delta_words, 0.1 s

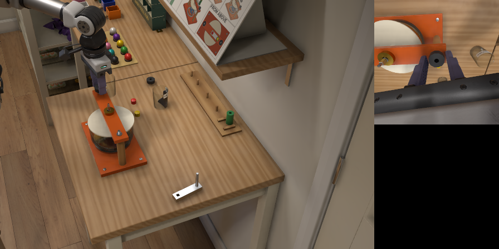R -251 875 1134, 0 100 0, -55 0 84, 35. Base. Camera 1028, 1 67 74, 100 -2 0

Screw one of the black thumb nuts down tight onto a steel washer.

R ccw 28 B500500500
